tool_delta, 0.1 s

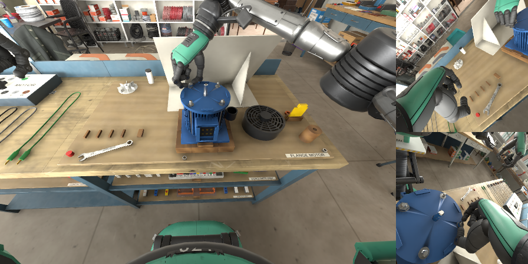R -26 232 368, -1 100 0, -83 -1 -56, 6, tips 17 32 106, 18 62 108, 6 43 74, -10 40 66, -21 39 60. L -337 137 220, 0 100 0, -15 0 -99, 11, tips 18 -28 107, 17 -66 107, 6 -43 74, -10 -40 66, -21 -39 60. Base. Head -2 43. Camera 411, 0 78 63, 100 -1 0

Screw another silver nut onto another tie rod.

R501499499500500501497t500501500i501495500m500500501r500500501l500500500 L501500499500500500499t500500500i500500500m500500500r500500499l500500500 B500500500
